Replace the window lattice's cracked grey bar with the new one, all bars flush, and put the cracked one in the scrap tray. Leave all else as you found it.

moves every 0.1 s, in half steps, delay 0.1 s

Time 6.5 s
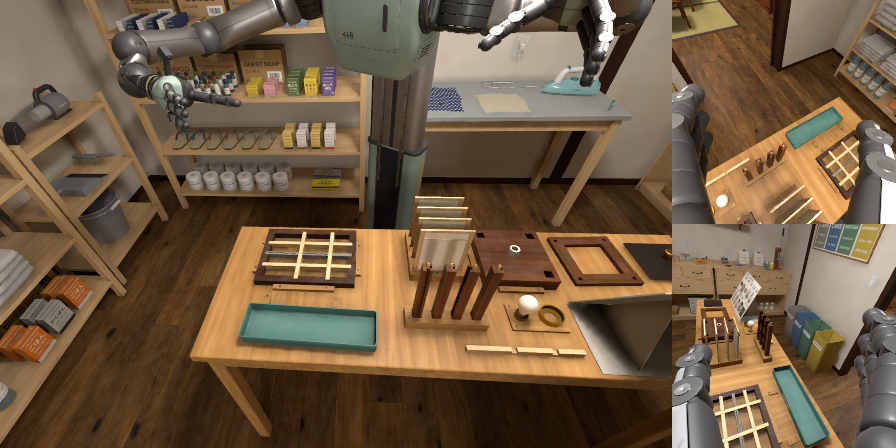C543 R425574422586510450453476415126t500425645i523574647m500574647r477574647e396566531 L571540379441550437424493565126t500576645i523426647m500426647r477426647e659548466

hold
hold
hold
hold
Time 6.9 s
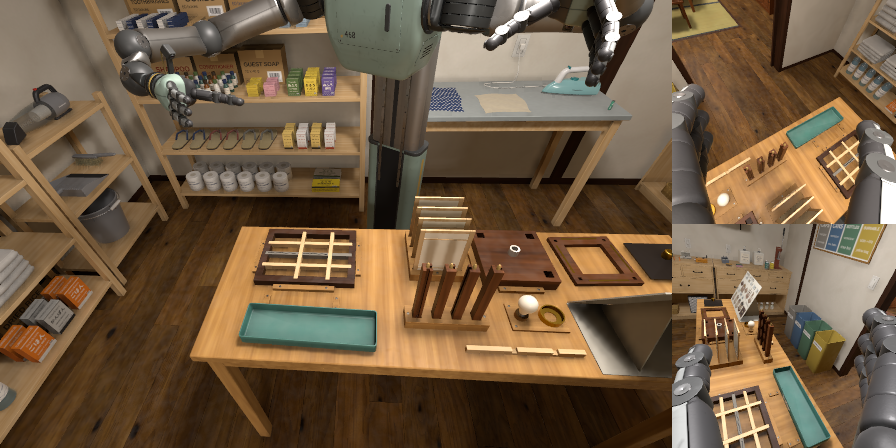C543 R427574422586511450453476415126t500425645i523574647m500574647r477574647e396566531 L572541379441550437424493565126t500576645i523426647m500426647r477426647e659548466

hold
Ri500504498r500504498
Ri500513494r500513494
Ri500518490r500518490
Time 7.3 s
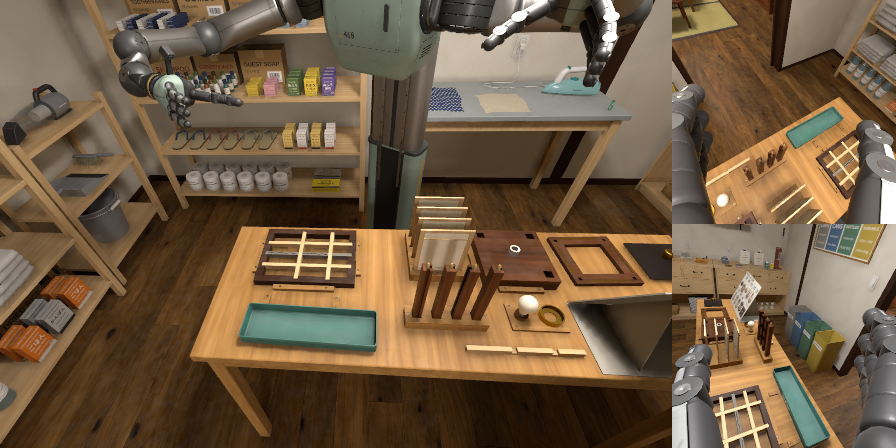C543 R426574422586510450453476415126t500425645i523576646m500574647r477576646e396566531 L572541379441550437424493565126t500576645i523426647m500426647r477426647e659548466

Ri500524485r500524485
Ri500516489r500516489
Ri500510492r500510492
Ri500504496r500504496
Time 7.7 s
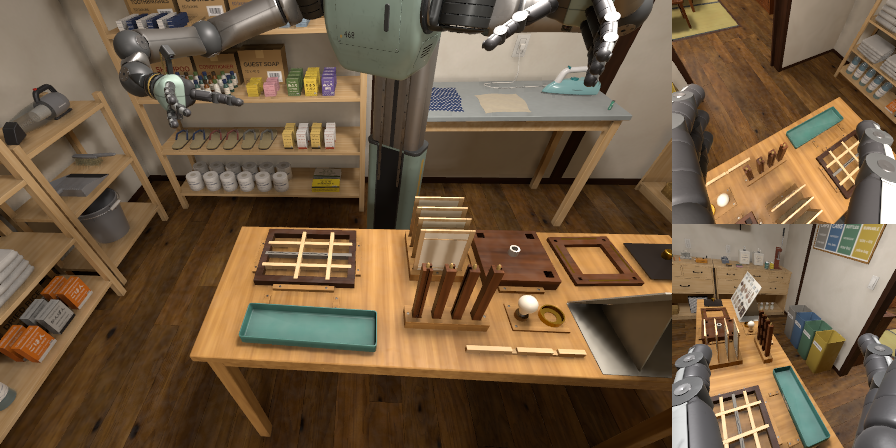C543 R426574422586510450453476415126t500424645i523599632m500574647r477599632e396566531 L572541379441550437424493565126t500576645i523426647m500426647r477426647e659548466

hold
hold
Li500496498r500496498
Li500487494r500487494
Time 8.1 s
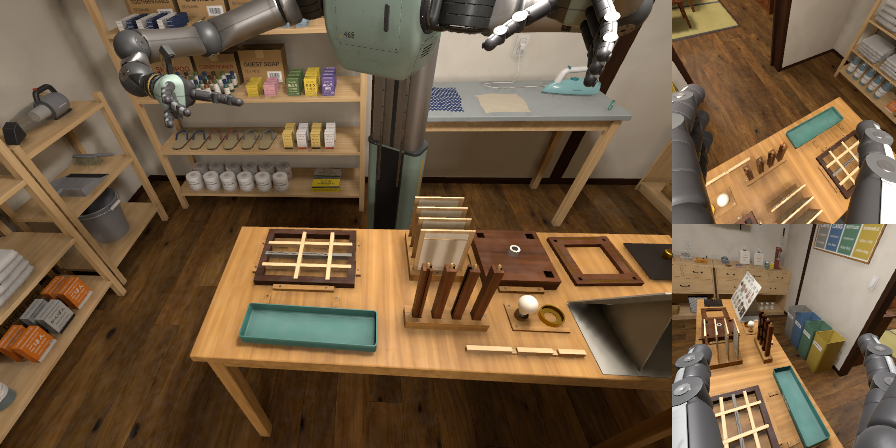C543 R426574422586510450453476415126t500424645i523602629m500574647r477602629e396566531 L572541379441550437424493565126t500576645i523425646m500426647r477425646e659548466

Li500481490r500481490
Li500477486r500477486
Li500483488r500483488
Li500490492r500490492
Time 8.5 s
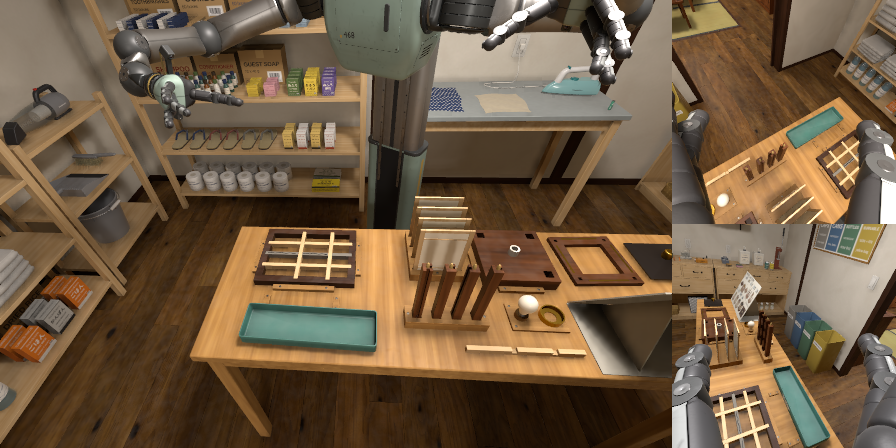C543 R426574422586510450453476415126t500424645i523602629m500574647r477602629e396566531 L572541379441550437424493565126t500576645i523401633m500426647r477401633e659548466

hold
hold
R502508504502504501500t500501500m500499500 L494502491508492506500t500498500m500502500
R504518505503506502500t500505500m500495500 L487508478517484510500t500495500m500505500
R502526507504508501500t500508500m500492500 L475514462527476517500t500492500m500508500
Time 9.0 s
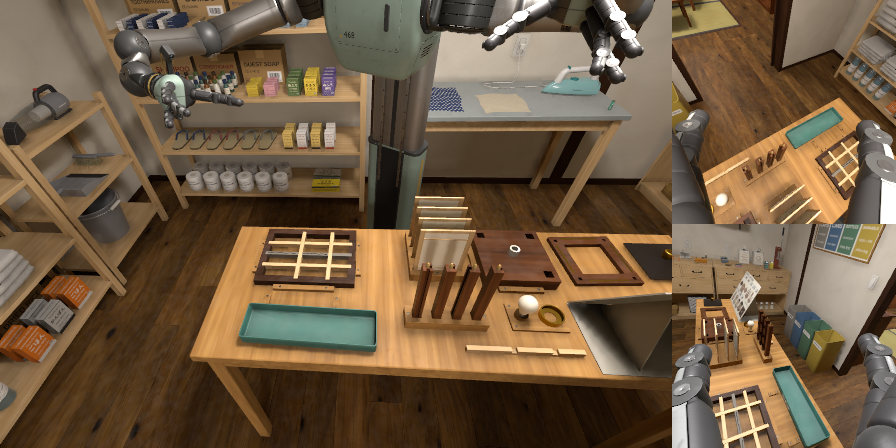C543 R427575422585511449452476415126t500425645i523602629m500573647r477602629e396568532 L571541378442551436422488562126t500574645i523399631m500427647r477399631e659545462

R502532507504510501500t500510500m500490500 L465520450535466523500t500490500m500509500
R505540506506514502500t500510500m500490500 L452536437544456527500t500490500m500510500
R505544506508516503500t500509500m500490500 L439546431546452531500t500491500m500511500
R509554509510520503500t500507499m500490499 L428560433544448535500t500493500m500511500
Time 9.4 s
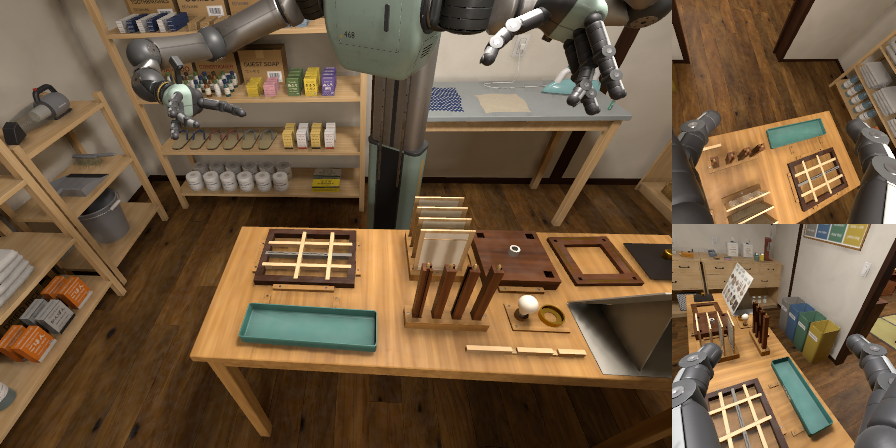C543 R427583423580515442445479419106t500437646i523602629m500560647r477602629e398574539 L562548365449559438414459532106t500563646i523399631m500439647r477399631e654537441

R513562509510526503500t500506499m500489499 L422570441541448535500t500494500m500511500
R519566511509528501500t500506500m500489500 L419576451537450534500t500494499m500511500
R521568513506530502500t500507500m500489500 L419578461532454534500t500493499m500511500
R526572512505532504500t500508500m500489500 L416586469529456531500t500492499m500511500
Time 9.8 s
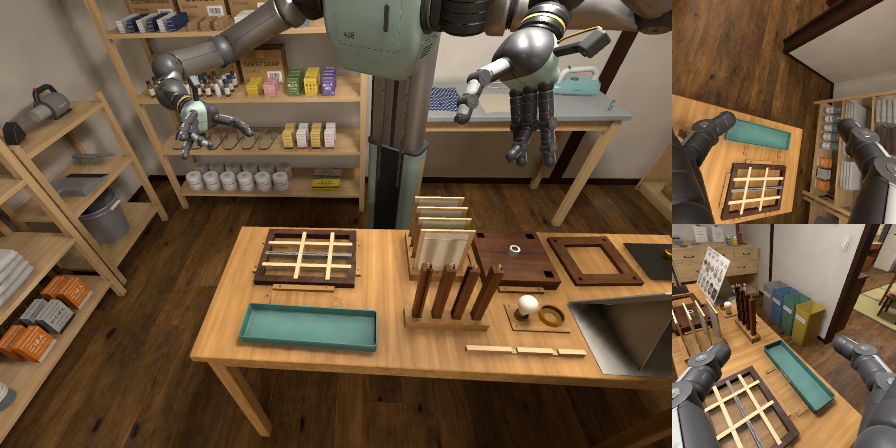C543 R430597424568521430431484429086t500444645i523602629m500548646r477602629e402583552 L545564352456566439425435484085t500556645i523399631m500453647r477399631e642537418

R530570510505534504500t500509500m500488500e528530557 L417588474526458532500t500492500m500512500
R531568508505534504500t500509499m500488500 L417590484522458534500t500491500m500512500
R530562510504532505500t500509499m500488500 L420592491520460534500t500491500m500512500
R532560511505530506500t500509500m500488500 L420596498520460537500t500491500m500512500e440536454
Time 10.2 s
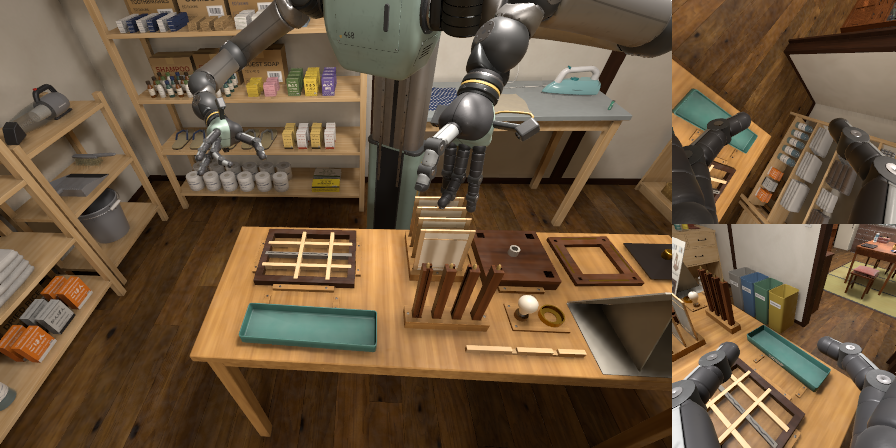C543 R436613425548526416416484447063t500453645i523602629m500534647r477602629e408589563 L527583346458567439453427451063t500547645i523399631m500466647r477399631e628544404

R529556511504526508500t500509500m500488500 L422594505517458537500t500491500m500512500
R525548510504522505500t500510500m500494500 L429588513515458538500t500490500m500506500
R519540509504518505500t500511500m500495500 L437586516515460538500t500489500m500506500
R515532506504514505500t500512500m500496500 L450572518512462534500t500488500
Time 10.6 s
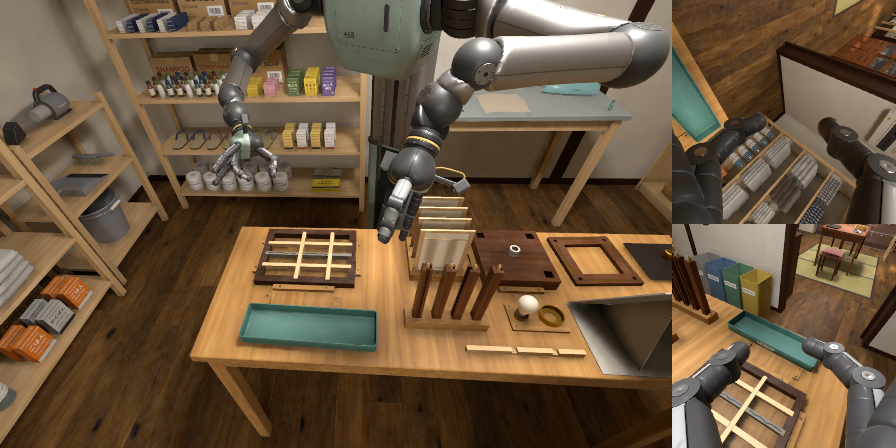C543 R441624427530531410409482463042t500463645i523602629m500522647r477602629e414595568 L511604347459564435492427432042t500537645i523399631m500478647r477399631e615554396

R512526507505512504500t500512500m500497500 L464558518510466527500t500488500
R510520507503510502500t500512500 L474540516506474522500
R510516507503508502500t500506499i500499501m500489497r500499501 L485526511505482516500t500494498i500500499m500511496r500500499
R506506505t500501500i500501500m500499500r500501500 L494512508t500499500i500499499m500500499r500499499
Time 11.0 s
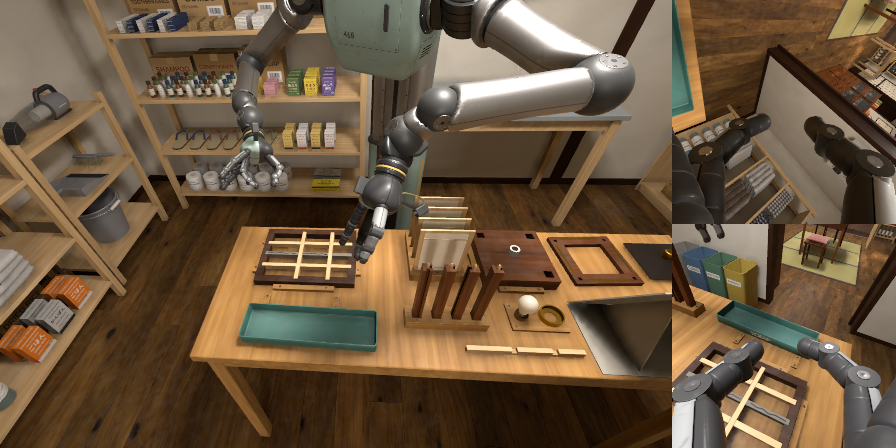C543 R443630428522534409407481470025t500476645i523602629m500519646r477602629e418598569 L503616349463562431522433429026t500525645i523399631m500481647r477399631e608562394

Rt500502500 Lt500497500i500498498m500498500r500498498
Rt500502500m500505501 L502498501500500500500t500495499i500498498m500504499r500498498
Rt500503500 Lt500488496i500501501m500516494r500501501
Lt500499500i500497497m500498501r500497497
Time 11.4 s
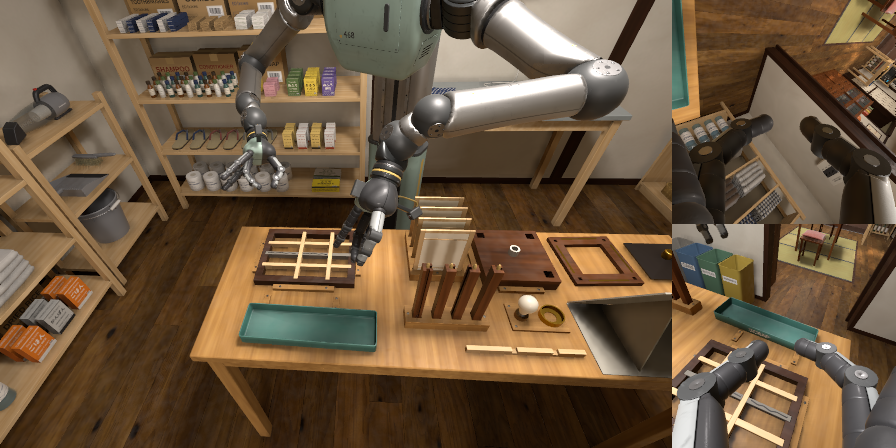C543 R443631428521535409406480471022t500478645i523603629m500518646r477603629e418598569 L503617350463561430525435429018t500521644i523401632m500486645r477401632e608562394

Lt500501501
Lm500489504
L502496504
R502496504 Li500496496r500496496
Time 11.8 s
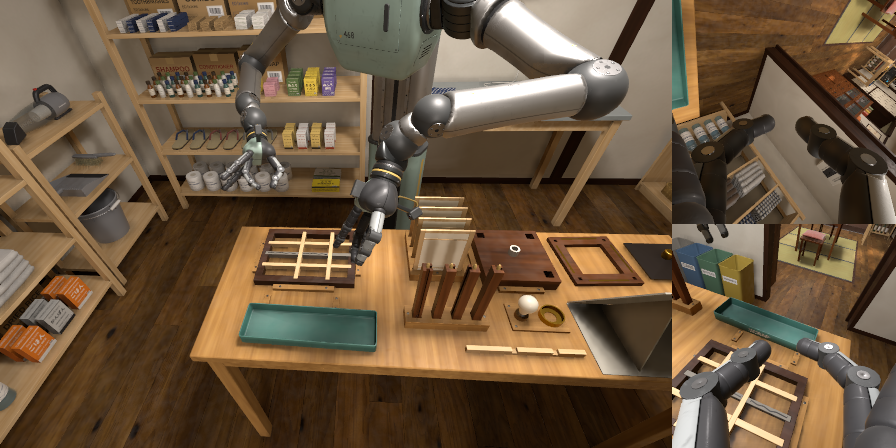C543 R443631428521535409406480471022t500479645i523603629m500519646r477603629e418598569 L503617350463562430525435429020t500520644i523401632m500482646r477401632e608562394

L502496504
hold
hold
hold
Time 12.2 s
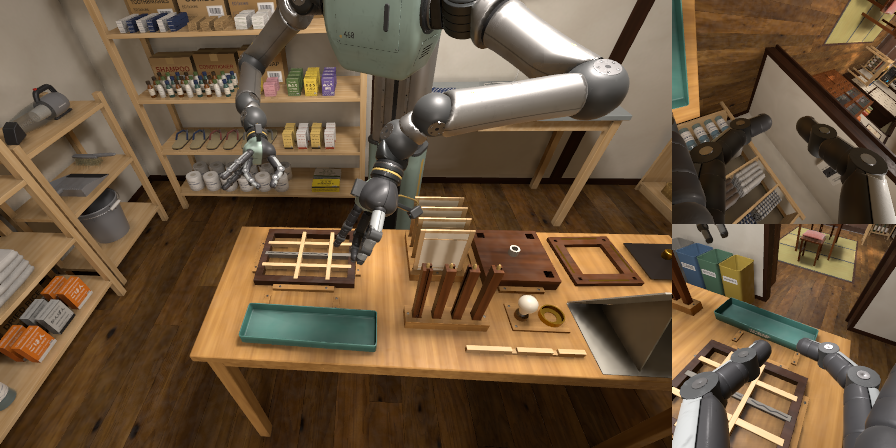C543 R443631429521535409406480471022t500479645i523603629m500519646r477603629e418598569 L503617350463562430525434429021t500520645i523401632m500482647r477401632e608562394

R505508504502502501500 L495510506502490507500
R508516506503506502500 L489524512505480516500
R508522506505508504500 L484536518511468525500
R511524505506508505500 L482544521515458533500
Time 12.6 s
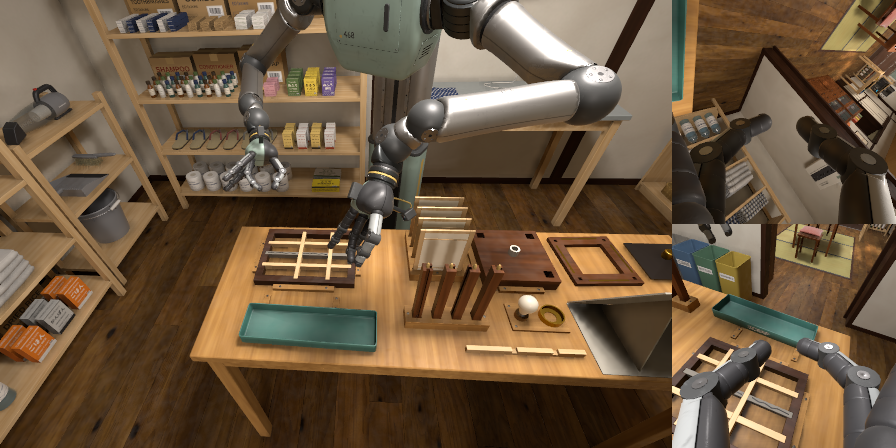C543 R444634429517537409406479474022t500480645i523603629m500519646r477603629e419599570 L501622352466561428542442430021t500520645i523401632m500481647r477401632e605567394

R512530507509510504500 L480550527521446543500
R516536509509512504500 L481550533528440550500e449580519
R519544509512514507500 L480548535532436555500
R521550508517516507500 L482542531535432558500
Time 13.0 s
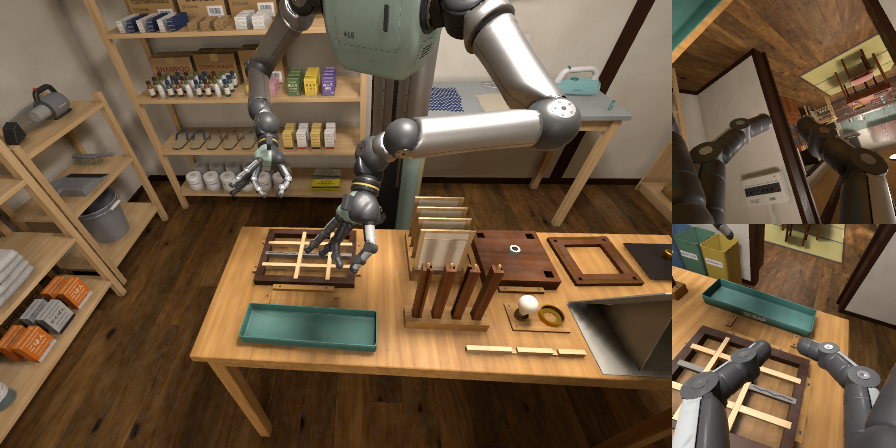C543 R447642430508545411405478480022t500480645i523603629m500519646r477603629e424604569 L496633358475565428584477450021t500520645i523401632m500481647r477401632e595584398

R524554508521518508500 L486540529536432559500
R525556503524518508500e536536472 L488540526536434559500
R526558499528520506500e537540460 L490536520536434556500
R526560492530520502500e542544446 L493538520539432555500
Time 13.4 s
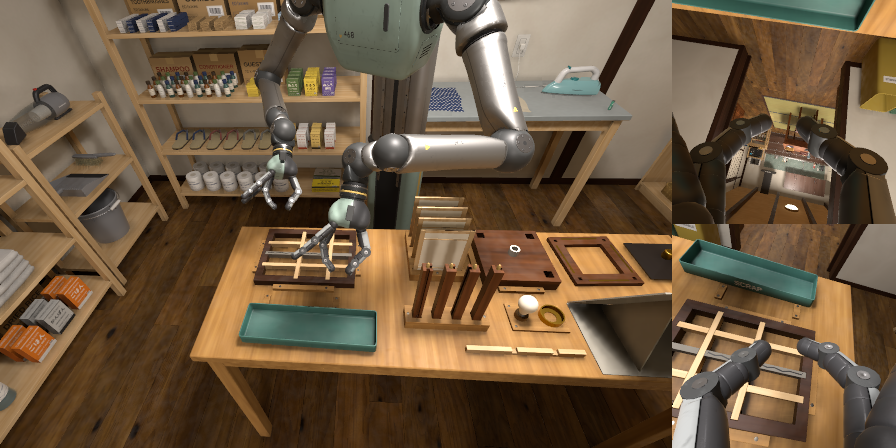C543 R452655431494560420404476489022t500480645i523603629m500519646r477603629e432612564 L493642363480574436597526499021t500520645i523401632m500481647r477401632e589605413

R525558486533520499500 L497542520539430555500
R521548485534522498500 L500542520538430553500e486548567
R521544485534522495500 L506548522538430550500e485544571
R517538483531522491500 L511552525537430547500e484544580
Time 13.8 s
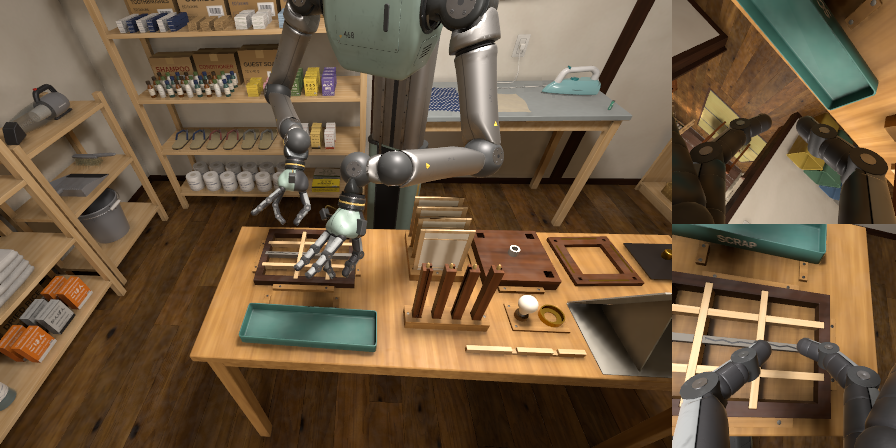C543 R456667429484578439402479499022t500480645i523603629m500519646r477603629e442620551 L493653368478584449565551557021t500520645i523401632m500481647r477401632e584618431

R515532489528518488500 L516554526538432543500e482540583
R514522495523514489500 L517550527536436536500
R513518499519512491500 L517546527530444530500
R512514501516510492500 L517540525525456523500
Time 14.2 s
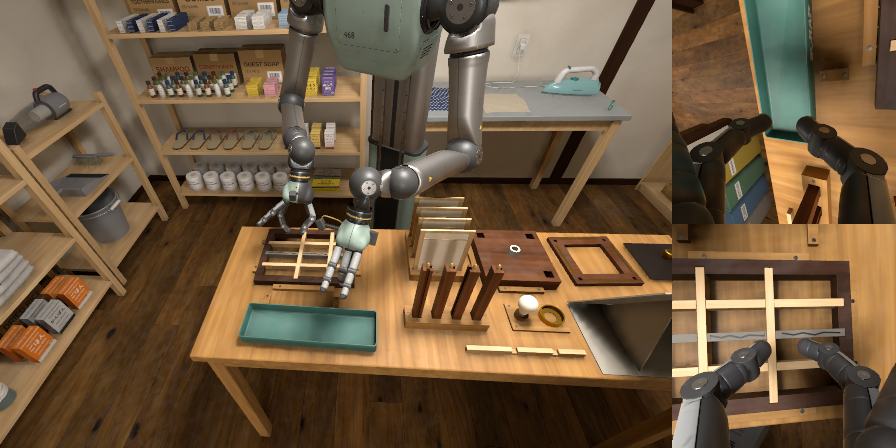C543 R459674427485589456401487508022t500480645i523603629m500519646r477603629e455625541 L497665374475589462514542590021t500520645i523401632m500481647r477401632e579626449

R509512501513506492500 L513526517518468516500
R506510502509506494500 L506516512511480508500
L502508507505490504500
hold
